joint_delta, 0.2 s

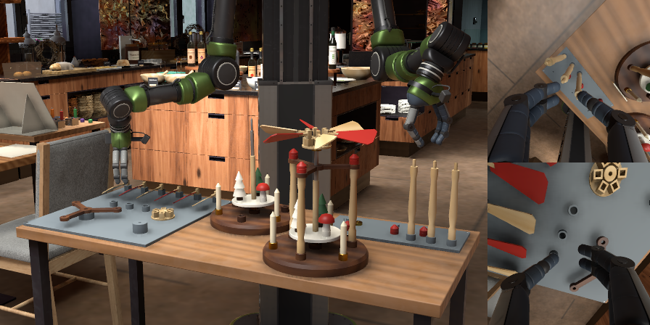R joints 58 0 85 -31 -103 -62, 228 -540 99, 7 0 -100, 100 3 7, 29, tips 0 -24 146, 12 22 147, -12 22 146. L joints 10 18 90 33 -103 105, 571 263 263, -5 13 -99, 26 -96 -14, 26, tips 0 22 145, 12 -21 147, -12 -21 147. Torso joints 835. Base. Camera 2119 -200 539, -98 1 -21, 1 100 -1

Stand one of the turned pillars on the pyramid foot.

Rt500500500i500500500m500500500 L557533416506523429501t500500500i500500500m500500500 B500500500
